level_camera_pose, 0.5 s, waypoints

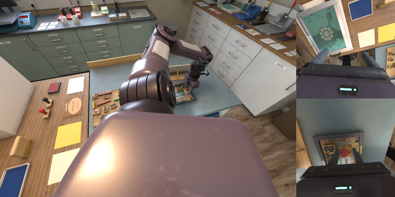R 289 640 550, 0 100 -1, 27 -1 -96, 41. L -459 387 -107, 0 100 0, 9 0 100, 110. Base. Head -85 53. Camera 1559, 0 80 60, 100 0 0
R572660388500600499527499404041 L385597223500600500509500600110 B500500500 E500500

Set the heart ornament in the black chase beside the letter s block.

R572661388500600500527500404035 E501500
